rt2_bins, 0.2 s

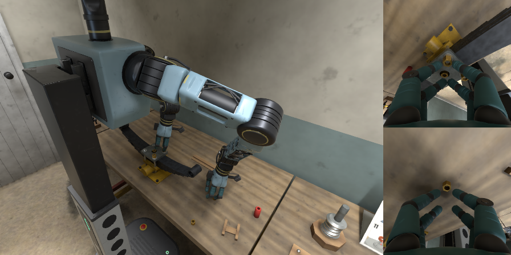R 259 -316 40, -17 18 -97, -72 -70 0, 20, tips 18 -19 131, 19 17 130, -19 17 131, -19 -18 130. L 230 -19 161, -18 17 -97, -67 -74 -1, 17, tips 20 16 130, 19 -17 132, -19 -8 128, -19 8 128. Base. Camera -245 -627 740, 64 56 -52, 66 -75 2

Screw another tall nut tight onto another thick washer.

0 128 128 123 128 128 135 201 128 128 128 128 128 128 128 128 128 128 128 128 129 132 134 126 126 151 170 126 134 128 128 123 127 128 117 130 128 138 130 128 128 128
